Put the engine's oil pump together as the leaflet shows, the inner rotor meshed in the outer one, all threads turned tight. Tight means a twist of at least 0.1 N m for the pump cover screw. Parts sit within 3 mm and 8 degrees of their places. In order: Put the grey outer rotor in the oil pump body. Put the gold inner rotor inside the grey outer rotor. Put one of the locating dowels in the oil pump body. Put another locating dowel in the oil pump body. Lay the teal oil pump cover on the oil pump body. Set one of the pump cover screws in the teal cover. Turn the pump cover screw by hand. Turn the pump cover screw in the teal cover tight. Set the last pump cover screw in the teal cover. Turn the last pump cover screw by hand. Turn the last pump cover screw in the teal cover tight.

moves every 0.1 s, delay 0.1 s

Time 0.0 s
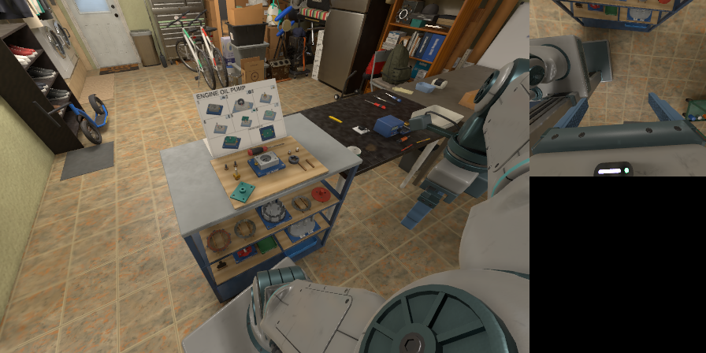C545 R578586311500600500579500561110e521529244

hold
B503500494
B512500479
B521499461
B527499450
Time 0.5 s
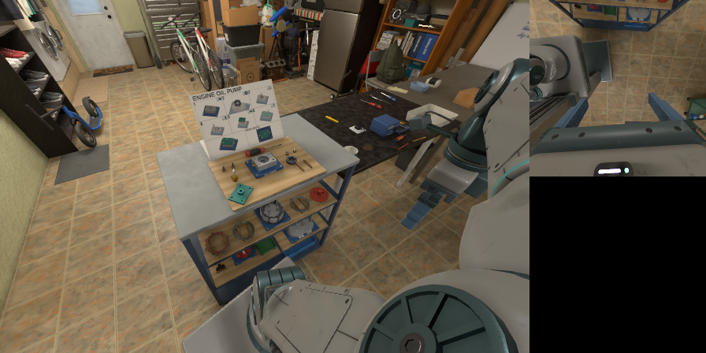C545 R578586311500600500579500561110e521529244

R500500500 B525499453
B518499467
R501500499 B508500486
hold
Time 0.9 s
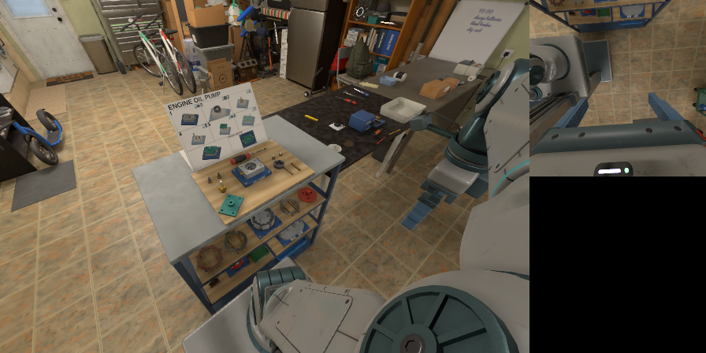C545 R578586311500600499579500561110e522529243

hold
hold
hold
hold
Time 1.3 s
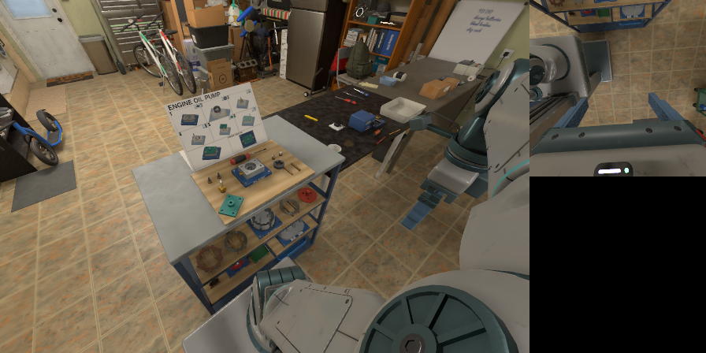C545 R578586311500600500579500561110e521529244

R500500501500500500488
R497501505
R494501511500500500487
R489502519
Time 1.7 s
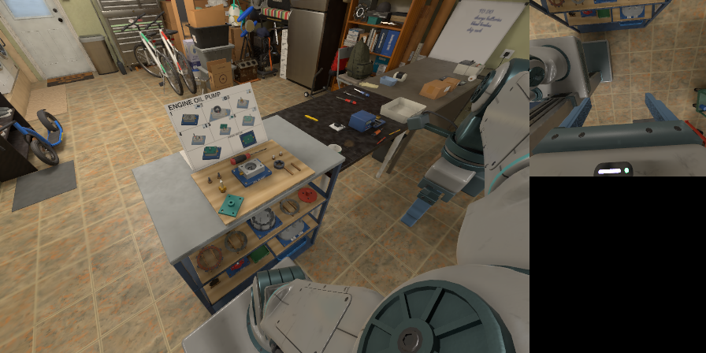C545 R577586313500600499579500561085e521528245

R485504528500500500488
R480507537
R476508544500500500488
R474509546
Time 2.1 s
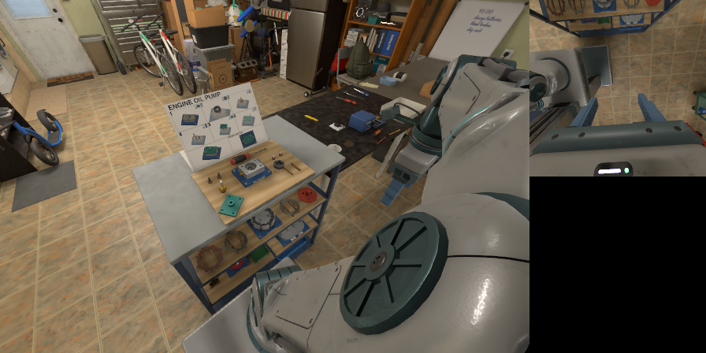C545 R569589328500600499579501561061e521525255

R475510546
R475511546
R474512547
R474512546
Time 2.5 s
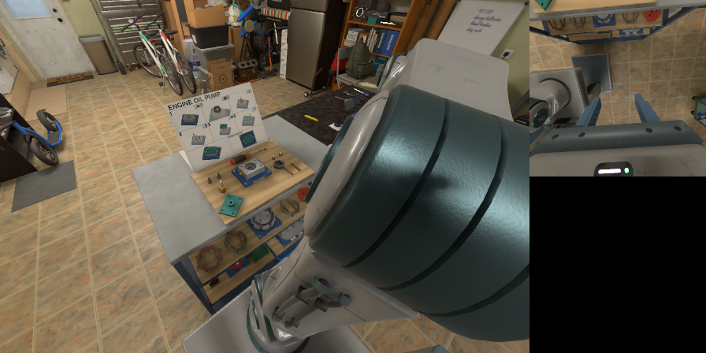C545 R558594348500600499579501561061e517522271

R475513546
R475514546
R475514546
R475515545
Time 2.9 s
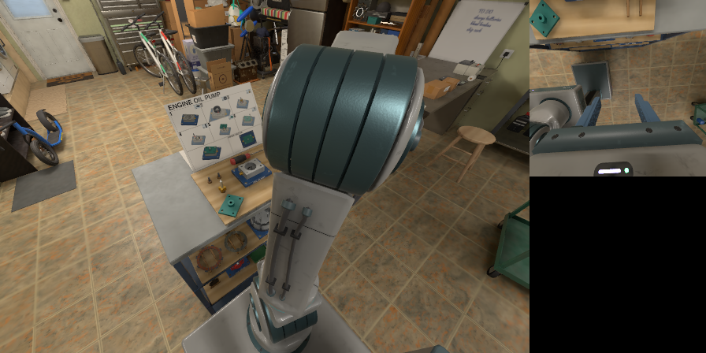C545 R547600368500600499579500561061e511522290

R475515545
R475516545
R475517545501501501500
R475518544
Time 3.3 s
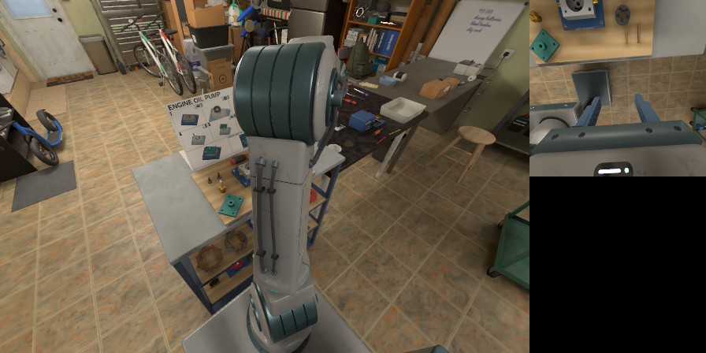C545 R537608388500600499580501560061e503526309

R476519544501500500500
R476520544
R476521543
R477522542
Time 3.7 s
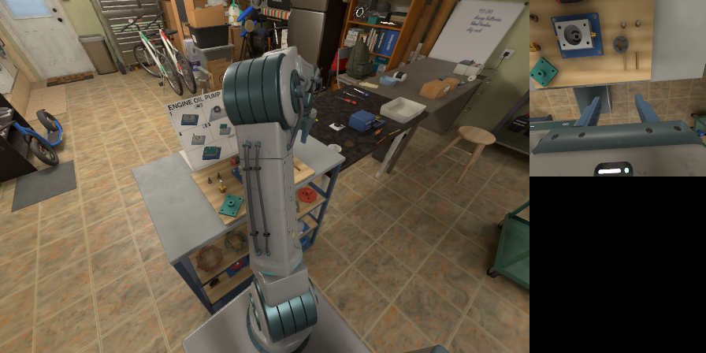C545 R526617407500600499580500560061e497535326

R477524541
R478528540
R480530537
R486529526
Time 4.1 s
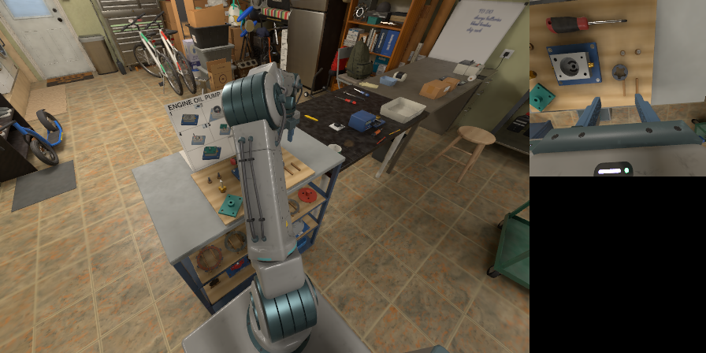C545 R517629424500600499580501560061e493547341

R492526515
R497518506
R500511502
R500506500
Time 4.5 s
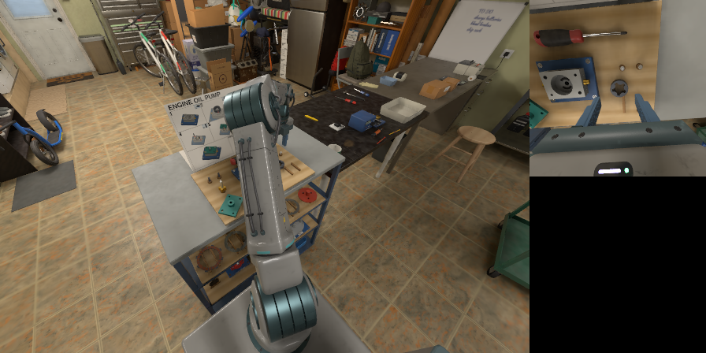C545 R515637428500600500580500560061e492551346

R500503500
hold
R500501500
hold
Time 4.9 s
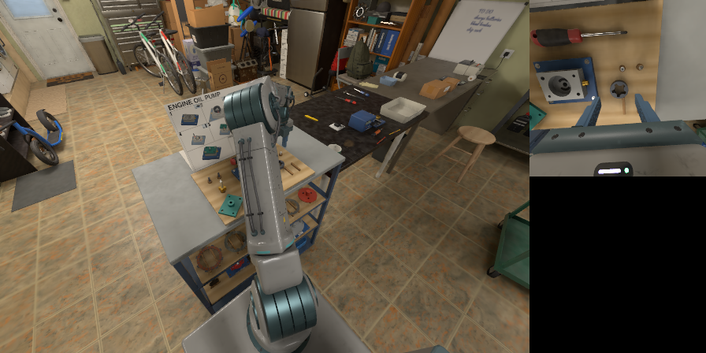C545 R515638428500600500580500560061e492552346

hold
hold
R502504499e496502501
R503509498
R503517498
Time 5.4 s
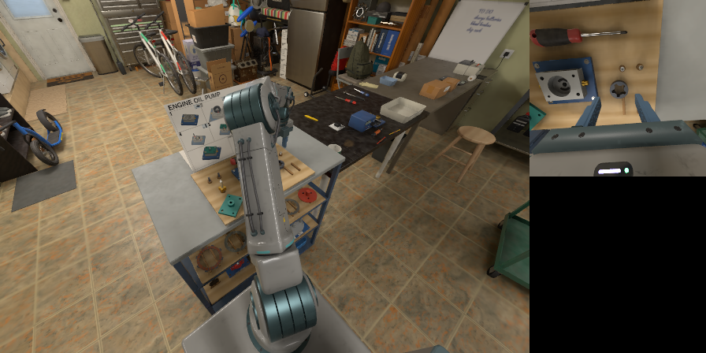C545 R515640428500600500580500560061e491552347

R505522497
R505524498500501499500
R503522499
R500517499
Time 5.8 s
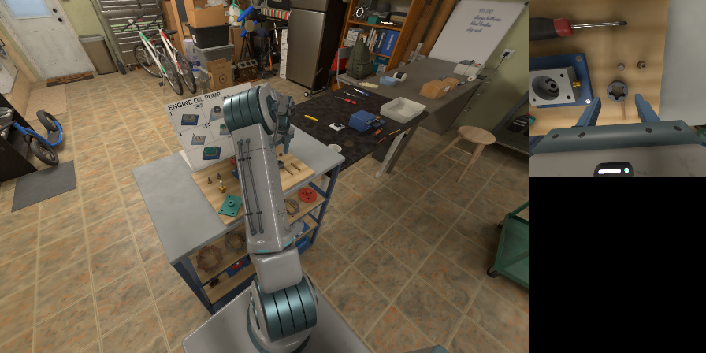C545 R517649427501600500580500560061e491555349

R500511499
R500506500
R500504501
hold
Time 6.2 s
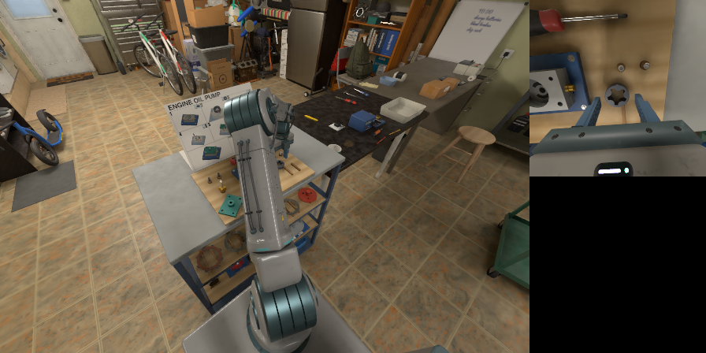C545 R517653427501600500580499559061e491556350

hold
R500500499
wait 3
R500503499
R500506498
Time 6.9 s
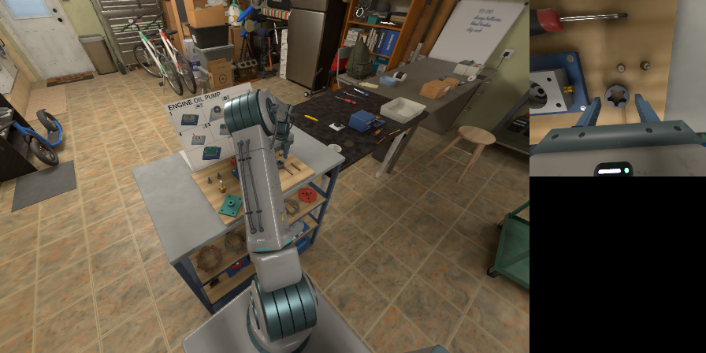C545 R517654427501600500580499559061e491556350

R500508498
R500508499
R501506500
R501504500
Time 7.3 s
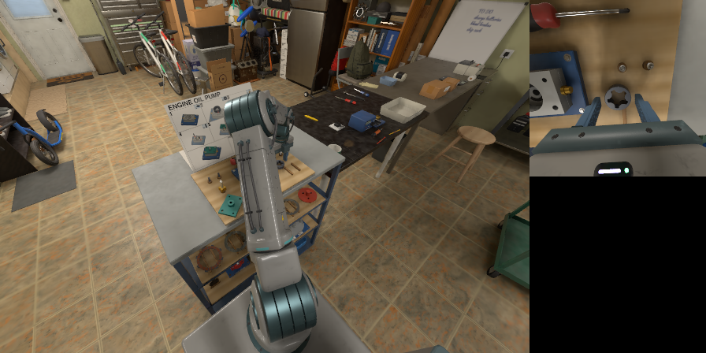C545 R517657426501600500580499559061e491557351

R500502500
hold
R500500500500500500474
hold
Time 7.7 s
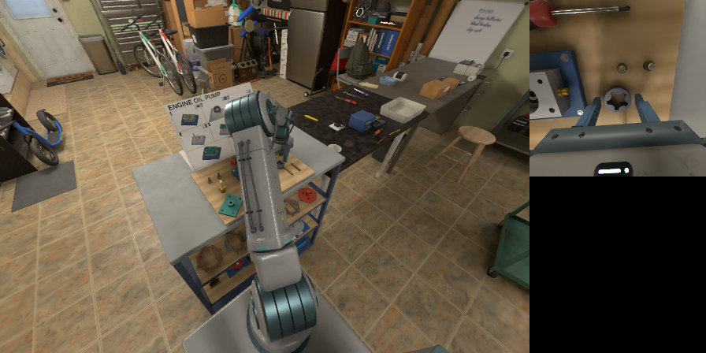C545 R517658426501600500580499559061e491557351

hold
hold
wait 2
R500495500
R499489499
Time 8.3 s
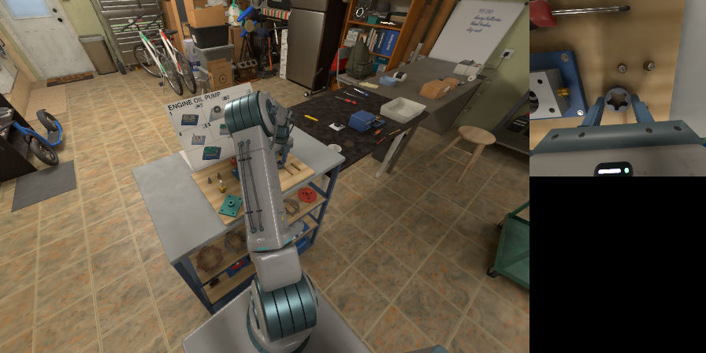C545 R517658426501600500580500559049e491557351

R496482498500501500500
R490479495500502500500
R479479491500503500500
R469479486500503500500
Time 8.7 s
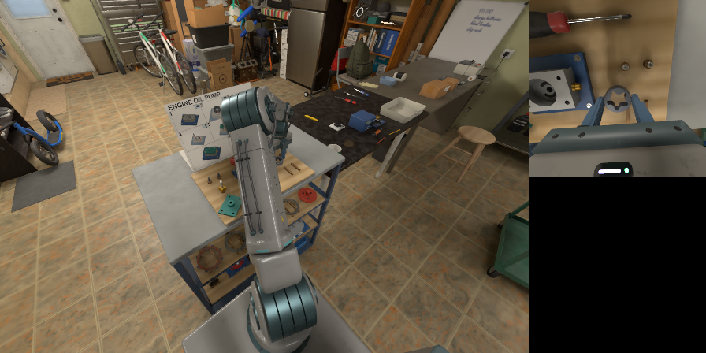C545 R513650424501600500582499557049e489552346

R463482484500503500500
R462486483499504500500e480488480
R461489483499504500500e480491481
R461491484500503500500e483491481
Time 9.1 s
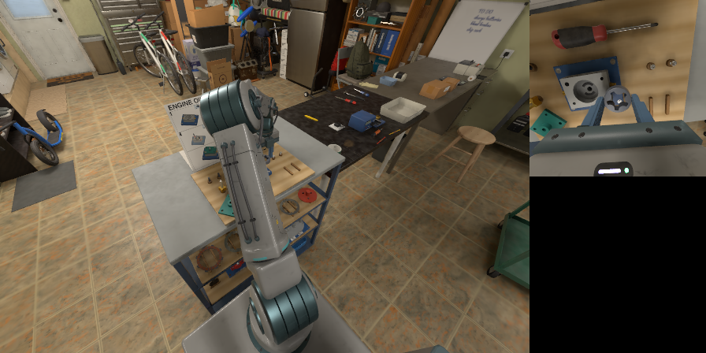C545 R496643417501600500585499553049e481547337

R468496486500503501500e487494486
R477500490500503501500
R488504495
R496506498
